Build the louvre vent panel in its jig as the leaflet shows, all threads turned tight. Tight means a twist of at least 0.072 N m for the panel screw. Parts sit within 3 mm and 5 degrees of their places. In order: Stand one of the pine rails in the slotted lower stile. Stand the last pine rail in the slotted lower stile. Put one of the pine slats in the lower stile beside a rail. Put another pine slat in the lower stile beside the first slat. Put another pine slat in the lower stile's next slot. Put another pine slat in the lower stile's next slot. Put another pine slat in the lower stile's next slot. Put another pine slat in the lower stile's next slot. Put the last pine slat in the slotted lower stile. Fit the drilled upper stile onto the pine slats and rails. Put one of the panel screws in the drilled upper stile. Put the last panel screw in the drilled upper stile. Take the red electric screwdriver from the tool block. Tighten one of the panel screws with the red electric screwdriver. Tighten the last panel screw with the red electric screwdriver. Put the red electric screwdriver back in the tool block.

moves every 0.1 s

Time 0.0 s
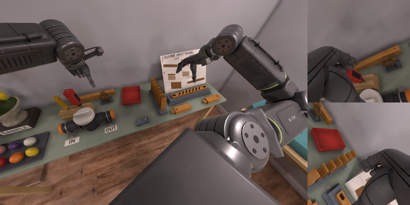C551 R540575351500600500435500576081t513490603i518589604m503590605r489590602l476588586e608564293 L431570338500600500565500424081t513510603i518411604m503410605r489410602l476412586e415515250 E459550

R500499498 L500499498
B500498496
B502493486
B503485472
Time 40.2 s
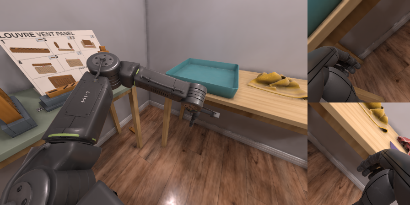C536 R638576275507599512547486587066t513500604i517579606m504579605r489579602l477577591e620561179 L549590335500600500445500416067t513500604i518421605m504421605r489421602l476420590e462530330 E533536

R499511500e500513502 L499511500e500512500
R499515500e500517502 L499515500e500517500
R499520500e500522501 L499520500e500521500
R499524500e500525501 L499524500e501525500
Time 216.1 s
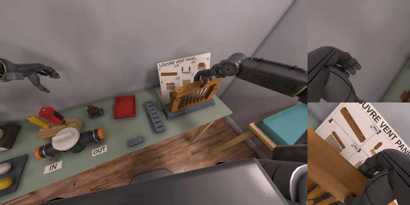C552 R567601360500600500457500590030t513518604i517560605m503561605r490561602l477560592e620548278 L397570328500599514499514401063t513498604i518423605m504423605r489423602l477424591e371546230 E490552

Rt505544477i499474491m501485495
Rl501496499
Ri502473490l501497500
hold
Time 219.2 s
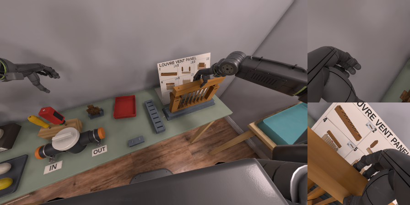C552 R566599360501600500463500593030t514516604i527558605m504559605r490559602l478559592e620548278 L397570328500599514499514401063t513498604i518423605m504423605r489423602l477424591e371546230 E490552

hold
R500499498
hold
hold
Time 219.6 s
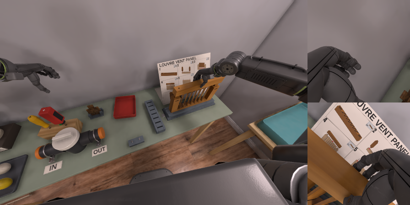C552 R566599360501600500463500593030t514516604i527558605m504559605r489559602l478559592e620548278 L397570328500599514499514401063t513498604i518423605m504423605r489423602l477424591e371546230 E490552

hold
hold
hold
hold
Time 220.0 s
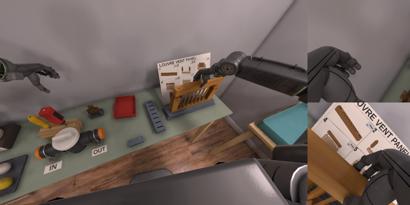C552 R566600360501600500463500593030t514516604i527558605m504559605r489559602l478559592e620548278 L397570328500599514499514401063t513498604i518423605m504423605r489423602l477424591e371546230 E490552

hold
hold
hold
R500500499500502499500
R500500500500503498500
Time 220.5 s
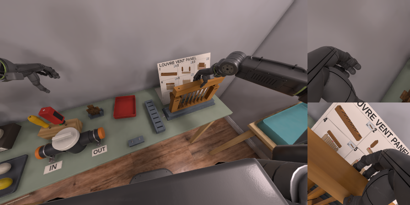C552 R566600360501600500463500593030t514516604i527558605m504559605r489559602l478559592e620548278 L397570328500599514499514401063t513498604i518423605m504423605r489423602l477424591e371546230 E490552

hold
hold
R500499499
hold
hold
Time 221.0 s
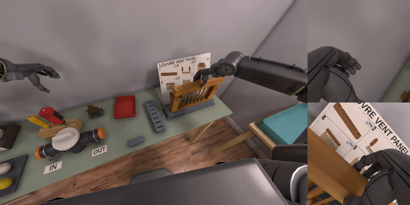C552 R566600360503600500465501594030t514516604i527558605m504559605r489559602l478559592e619548279 L397570328500599514499514401063t513498604i518423605m504423605r489423602l477424591e371546230 E490552

R500501498
R500503498
R500505498
R500505499
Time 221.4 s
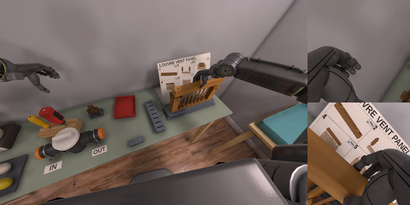C552 R566601360503600500465501594030t514516604i527558605m504559605r489559602l478559592e619548279 L397570328500599514499514401063t513498604i518423605m504423605r489423602l477424591e371546230 E490552

hold
hold
hold
hold
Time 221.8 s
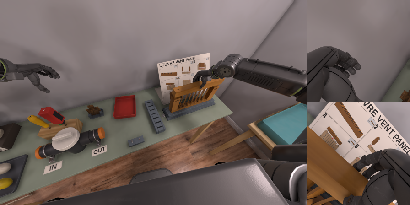C552 R566602360503600500465501594030t514516604i527558605m504559605r489559602l478559592e619548279 L397570328500599514499514401063t513498604i518423605m504423605r489423602l477424591e371546230 E490552

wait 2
R500502499
R500505499
R500505498
hold
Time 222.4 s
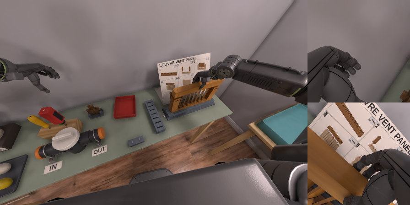C552 R566604360503600500465501594030t514516604i527558605m504559605r489559602l478559592e619548279 L397570328500599514499514401063t513498604i518423605m504423605r489423602l477424591e371546230 E490552

hold
R500499499
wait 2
R500502499
R500505499
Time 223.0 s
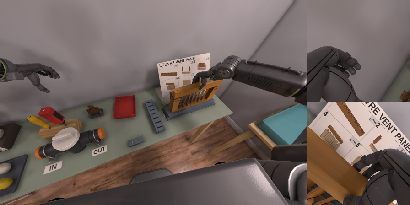C552 R566604360503600500465501594030t514516604i527558605m504559605r489559602l478559592e619549279 L397570328500599514499514401063t513498604i518423605m504423605r489423602l477424591e371546230 E490552

R500508499
R500508499
hold
hold
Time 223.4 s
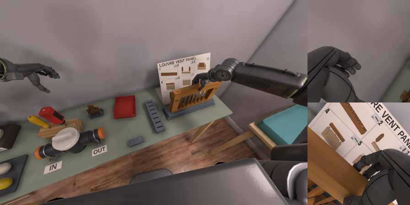C552 R566607360503600500465501594030t514516604i527558605m504559605r489559602l478559592e619549279 L397570328500599514499514401063t513498604i518423605m504423605r489423602l477424591e371546230 E490552

R500500499
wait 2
Rt503525492i496487496m500494498r500497500l500499500
Rt500501500i500499500m500499500r500499500l500501500
Rt500499500i500501500m500501500r500501500
Rt500499500i500502500m500502500r500502500l500502500
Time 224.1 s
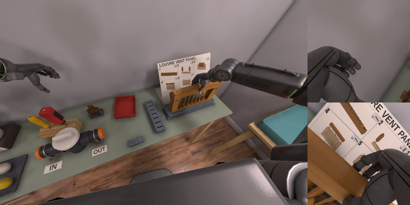C552 R566607360503600500465501594033t514513605i527559605m504559605r489559602l478559592e619549279 L397571328500599514499514401063t513498604i518423605m504423605r489423602l477424591e371546230 E490552

Rt500500499i500502500m500503500r500503500l500503500
Rt500499500i500503500m500503500r500504500l500504500
Rt499495500i496508500m500508500r500509500l500508500
Rt499491500i495513500m500513500r500513500l499513500
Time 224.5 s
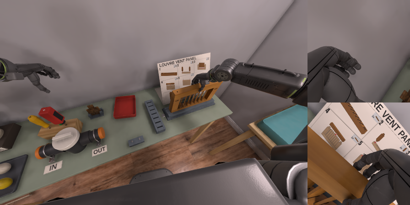C552 R566607360503600500465501594039t514511604i526563605m504563605r489564602l478564592e619549279 L397570328500599514499514401063t513498604i518423605m504423605r489423602l477424591e371546230 E490552

Rm500511500l499512500
Rt500496500i495506500m500506500r500505500
Rt500499500i495502500
hold
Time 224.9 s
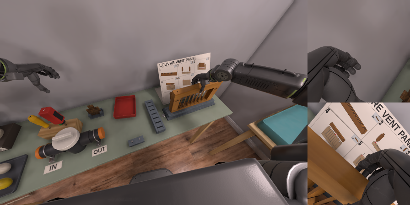C552 R566607360503600500465501594057t513504604i520574605m504574605r489574602l477575592e619549279 L397570328500599514499514401063t513498604i518423605m504423605r489423602l477424591e371546230 E490552

hold
hold
R500498499
hold
R500494498
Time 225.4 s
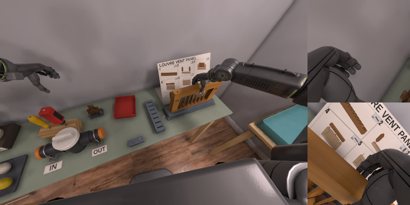C552 R566607360503600500465501594057t513505604i518574605m504574605r489574602l477575592e619549279 L397570328500599514499514401063t513498604i518423605m504423605r489423602l477424591e371546230 E490552

R500487498
R500479499
R500473499
R500471499
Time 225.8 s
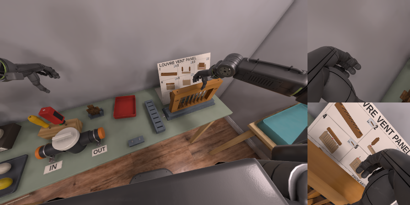C552 R566601360503600500465501594057t513505604i518574605m504574605r489574602l477575592e619548279 L397570328500599514499514401063t513498604i518423605m504423605r489423602l477424591e371546230 E490552

R500474499
R500481499
hold
R500495499
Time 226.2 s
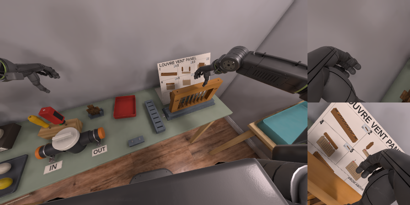C552 R566595360503600500465501594057t513505604i518574605m504574605r489574602l477575592e619547278 L397570328500599514499514401063t513498604i518423605m504423605r489423602l477424591e371546230 E490552

hold
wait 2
Ri500501500m500499500
Rt500497501i499504501m500489497r500495499l500499500
Rt500491500i497510500m500471483r501477492l502485501
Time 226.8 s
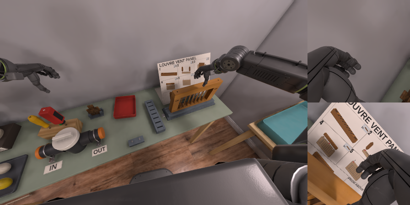C552 R566595360503600500465501594057t513503605i517577606m504567604r489571602l477573592e619547278 L397570328500599514499514401063t513498604i518423605m504423605r489423602l477424591e371546230 E490552

Rt500487500i496513499m501467468r502462472l505465491
Rt500488499i496510498m502475465r502467460l505461471
Rr501484465l502476460
Rr501496481l501492469
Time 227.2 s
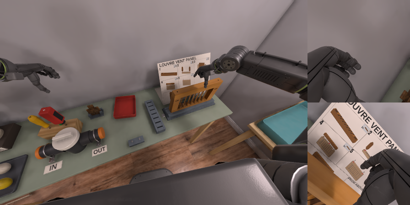C552 R566595360503600500465501594060t513490603i513589604m505537567r491534561l482532560e619547278 L397570328500599514499514401063t513498604i518423605m504423605r489423602l477424591e371546230 E490552

Rm500499495r500499495
Rm500500496r500500498l500500495
R496499496500499500500t500509500i500495501r500500497l500501497
R488499490500496500500t500513496i500490498e499496501
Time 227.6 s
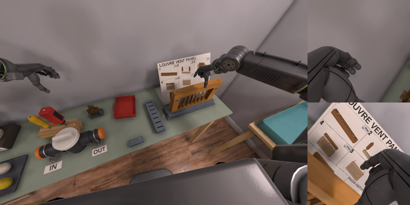C552 R566595359503600500465501594054t513494604i513586605m505536563r491534557l482533551e619547278 L397570328500599514499514401063t513498604i518423605m504423605r489423602l477424591e371546230 E490552

R475499482500492500500t500515490i500488494
R463499473501489500500t500513488i500487487
R453499467501486500500t500511491i500489489
R447499462500483500500t501511495i501490493
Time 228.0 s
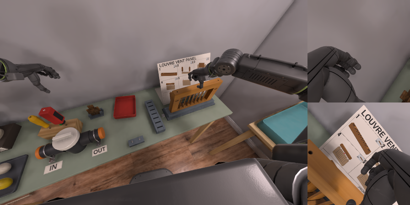C552 R554595352503600501454500589029t513511592i513568593m505536563r491533556l482533550e619546279 L397571328500599514499514401063t513498604i518423605m504423605r489423602l477424591e371546230 E490552

R443500459500482500500t501509498i501490498
R441501458500481500500i501490500e487493519
R441503458500481501500t501508500i500495500e484492522
R441506458500481501500i501495500
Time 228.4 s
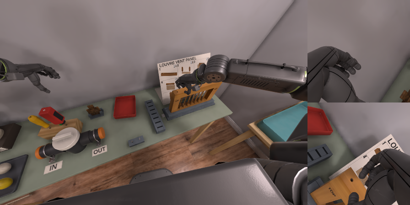C552 R536595339503600502437500578014t514520591i514559592m505536563r491533556l482533550e616545284 L397571328500599514499514401063t513498604i518423605m504423605r489423602l477424591e371546230 E490552

R442511458500481501500t500500499i501497499m500500499
R443517458500482500500t500505497i502487495m500500498r500500498l501500498
R444522459500482500500t500499500i500498500m500501500r500501500l501500500
R445528461500483500500t500502500m500500501
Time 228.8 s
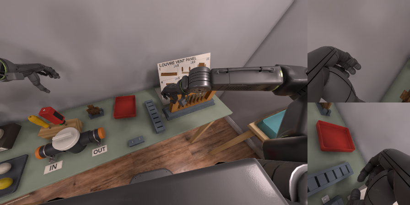C552 R518601327503600503423500564008t514524590i515552590m505537562r492534555l482533550e608544294 L397571328500599514499514401063t513498604i518423605m504423605r489423602l477424591e371546230 E490552

R447533462500483501500t500504499i500498500m500501500r500501500l500499500e461511537
R450538464500484501500t500501501i499502501m500500501r500499500l500499500
R453541465500485501500t500500501r500499500
R454544466500485501500t500498501
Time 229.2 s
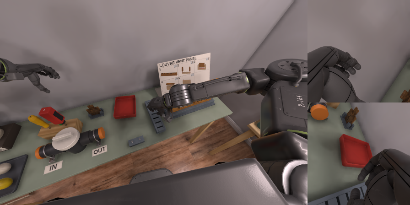C552 R502613316503600504413501550008t514525591i515554592m505537563r492533556l482532550e596549305 L397571328500599514499514401063t513498604i518423605m504423605r489423602l477424591e372546230 E490552

R455546467500486501500i500501500
R456547467501486501500r500501500
R456547467501486501500m500500499l500501500e449539517
R456547468501486501500e449538513
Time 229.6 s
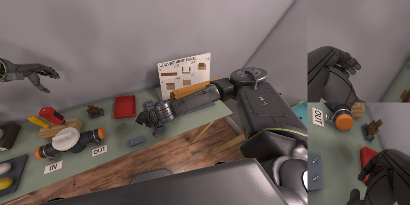C552 R487628306502600505407500536009t514524590i515554592m505537563r492534555l482533550e581560313 L397571328500599514499514401063t513498604i518423605m504423605r489423602l477424591e372546230 E490552

R457546469500486500500e448536509
R459545470500487500500e450536504
R464541474501488500500e455533500
R472535479501491501500e466527498
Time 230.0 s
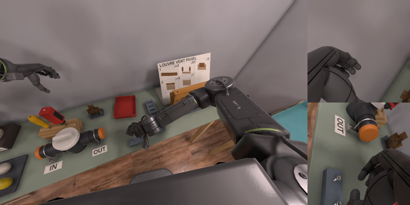C552 R474641297502600505403500522009t514524591i515554592m505537562r492534556l482533550e565571315 L397571328500599514499514401063t513498604i518423605m504423605r489423602l477424591e372546230 E490552

R482529486501494501500e477522496
R490525492
R496523496500498500500
R499521498
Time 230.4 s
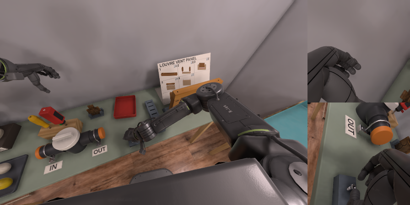C552 R470650295501600505402500518009t514524591i515554592m505537562r492534556l482533550e559578314 L398571328500599514499514401063t513498604i518423605m504423605r489423602l477424591e372546230 E490552

R501517499
hold
R501505499
hold
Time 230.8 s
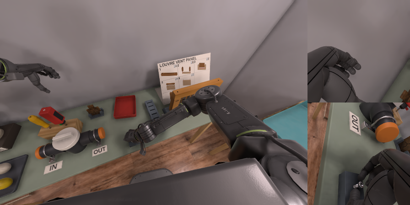C552 R470653295501600505402500518009t514524591i515554592m505537562r492534556l482533550e558580313 L398571328500599514499514401063t513498604i518423605m504423605r489423602l477424591e372546230 E490552

hold
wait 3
Rt500505500i500495500
R502499501
R502499501500500501500
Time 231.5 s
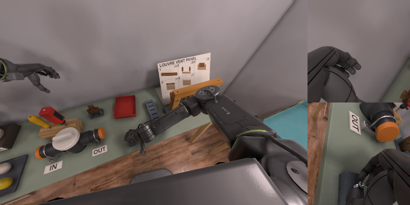C552 R470653295501600505402500518004t514527591i515551592m505537562r492534556l482533550e558581313 L398571328500599514499514401063t513498604i518423605m504423605r489423602l477424591e372546230 E490552

Ri500495500
R501500500i501495500
Rt500501500i501495500
Rt500503500i501495500
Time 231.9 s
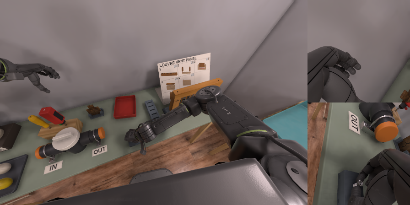C552 R471653295500600505402500518000t514529591i516546592m505537562r492534556l482533550e559581313 L398571328500599514499514401063t513498604i518423605m504423605r489423602l477424591e372546230 E490552

Rt500504500
Rt500500499i500499500
Rt500501498i500498498m500500499r500500499l500500499
Rt501500499m500500498r500500498
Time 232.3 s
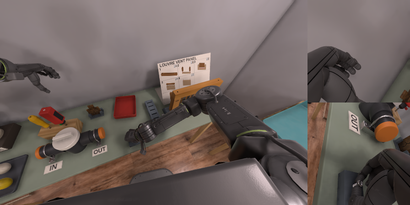C552 R470653295500600505402500518000t514530590i516544592m505537562r492534555l482533550e559581313 L398571328500599514499514401063t513498604i518423605m504423605r489423602l477424591e372546230 E490552

Rt500502499i500497498l500500498
Rm500500498r500500498
R501499499i500498500
R501498499
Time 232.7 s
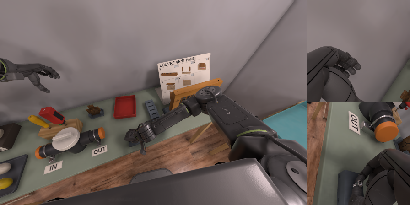C552 R471653295500600505402500518000t514530590i516543591m505537559r492534553l482533548e559581313 L398571328500599514499514401063t513498604i518423605m504423605r489423602l477424591e372546230 E490552

R501496499
R501494499
R501492499
hold
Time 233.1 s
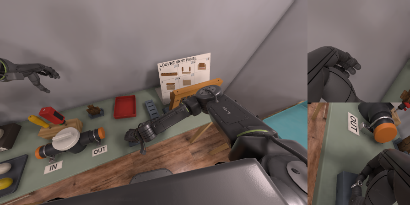C552 R470652295500600505402499518000t514530590i516543592m505537559r492534553l482533548e559580313 L398571328500599514499514401063t513498604i518423605m504423605r489423602l477424591e372546230 E490552

hold
hold
hold
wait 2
R502499499
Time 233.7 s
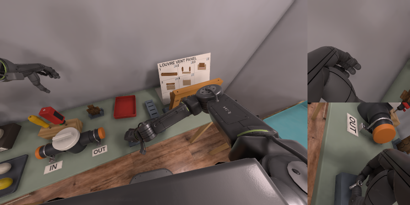C552 R470651295500600505402500518000t514530590i516543592m505537559r492534553l482533548e559580313 L398571328500599514499514401063t513498604i518423605m504423605r489423602l477424591e372546230 E490552

hold
hold
hold
R501491499
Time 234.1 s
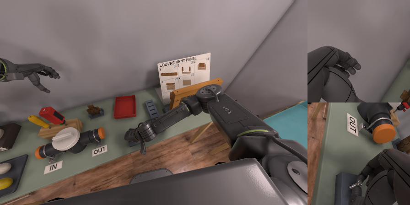C552 R471651295500600505402499518000t514530590i516543592m505537559r492534553l482533548e559580313 L398571328500599514499514401063t513498604i518423605m504423605r489423602l477424591e372546230 E490552

R501483499
R501476500
R502473500
R507470501e506476507
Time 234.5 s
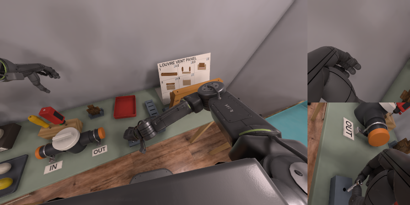C552 R471645295500600505402499518000t514530590i516543592m505537559r492534553l482533548e560576315 L398571328500599514499514401063t513498604i518423605m504423605r489423602l477424591e372546230 E490552

R513467502500499500500
R523460505500497501500
R531453508500495501500
R538446509499494502500
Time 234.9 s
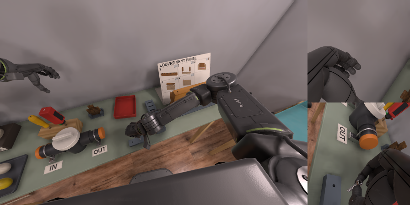C552 R476633297499600505401499515000t514530590i516543592m505537559r492534553l482533548e567566316 L398571328501599514499514401063t513498604i518423605m504423605r489423602l477424591e372546230 E490552

R542442510499494502500e549440493
R543440511499494502500e551436485
R544440512499494502500e551434477
R546442516499493502500t501502500i500498499
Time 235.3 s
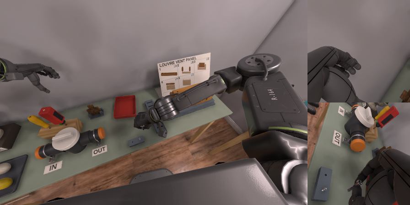C552 R489615300497600505400497509000t514530590i516543592m505537559r492534553l482533548e582547313 L397570328500599514499514401063t513498604i518423605m504423605r489423602l477424591e372546230 E490552

R547444520499493502500
R548450528499493502500
R548455536499493503500
R547464544499493503500
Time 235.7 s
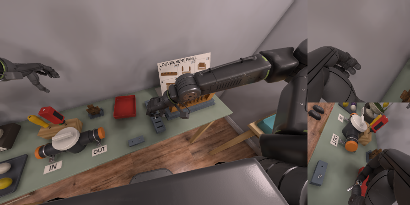C552 R504599308495600504400495502000t515530591i516543592m505537559r492534553l482533548e599532300 L397570328501599514499514401063t513498604i518423605m504423605r489423602l477424591e372546230 E490552

R547472550498492504500
R546482555498491503500
R545490558499492503500
R544495560499492503500e504515500
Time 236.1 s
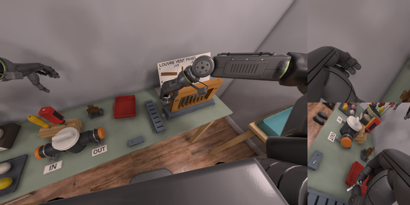C552 R518592325492600501401492493000t515530591i516543592m505537559r492534553l482533548e608538293 L397570328500599514499514401063t513498604i518423605m504423605r489423602l477424591e371546230 E490552

R543498561500493503500e497511506
R540500557500493502500
R534504551500494502500
R524510536
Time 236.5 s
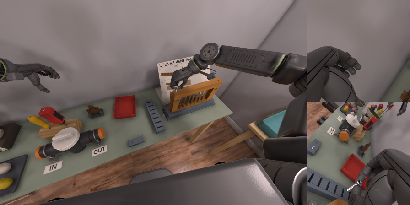C552 R530592343489599500402489486000t515530591i516543592m505537559r492534553l482533548e607542295 L397571328500599514499514401063t513498604i518423605m504423605r489423602l477424591e371546230 E490552

R514515520
R507513508
R503508502
hold
